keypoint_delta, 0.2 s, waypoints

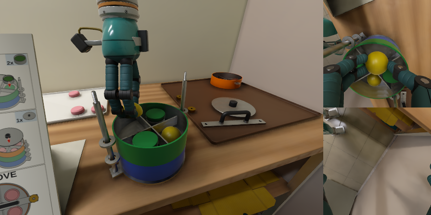R 488 115 100, 0 100 -1, 63 1 77, 126, tips 0 -93 134, 12 92 135, -12 92 135. L -62 130 232, 2 99 -10, 7 10 99, 32, tips 0 25 145, 12 -24 146, -12 -24 146. Base. Head 30 30. Camera 259, 0 50 87, 100 0 0

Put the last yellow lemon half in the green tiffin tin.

R500500500t500501501i500500500m500500500 L500500500501498485502500513t500493498i500506499m500505498 B500499500
